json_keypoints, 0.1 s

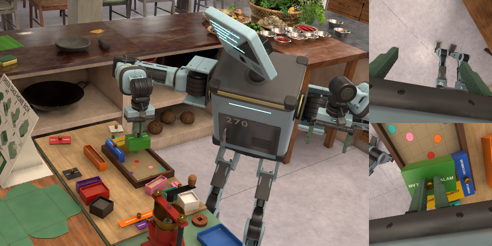R 343 -398 937, 0 -1 -100, 70 -72 1, 13. L 355 306 1104, 1 0 -100, 0 -100 0, 110. Base. Camera 1802 228 1875, -84 -25 -48, -33 94 9
{"right": {"points": [343.2, -396.2, 1056.8, 331.5, -385.7, 936.7, 354.8, -409.6, 937.0]}, "left": {"points": [354.3, 306.2, 1223.6, 355.4, 240.7, 1103.8, 355.1, 370.7, 1103.3]}, "base": [0.0, 0.0, 0.000]}

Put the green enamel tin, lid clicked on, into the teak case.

{"right": {"points": [320.0, -406.9, 1057.4, 310.9, -401.8, 937.4, 327.1, -414.0, 937.4]}}
